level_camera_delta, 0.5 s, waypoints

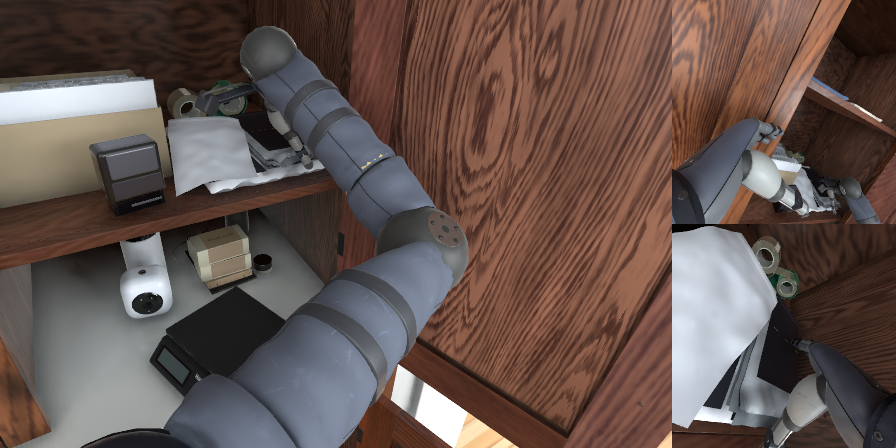R -52 291 702, 36 91 22, -30 -11 95, 96, tips 13 -31 114, 25 133 108, 4 140 114, -16 134 108, -34 118 91. L -370 -3 287, 64 30 70, 63 31 -71, 96, tips 15 12 123, 21 -106 124, 4 -106 125, -13 -107 122, -28 -104 102. Camera 1547, 3 54 84, 100 -5 0

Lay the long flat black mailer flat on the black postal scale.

R501504500500500500500t500499500i500499500r500500501l500500500 L500500500
